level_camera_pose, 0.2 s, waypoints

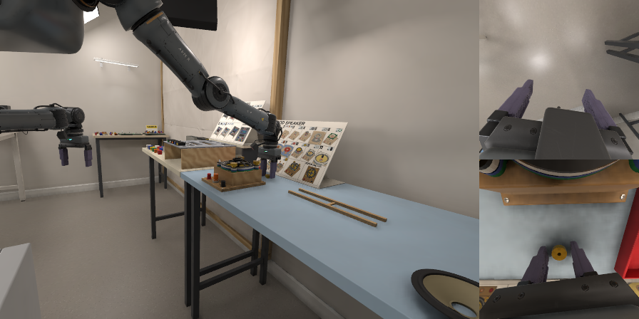R 139 237 960, 0 100 0, -69 0 73, 42. L -713 219 946, 0 100 0, 100 0 -1, 94. Camera 1055, 1 18 98, 100 -4 0
R535559490500600500431500573042 L322555486500600500600500499094

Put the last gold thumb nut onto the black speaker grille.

R535560490500600500431500573042
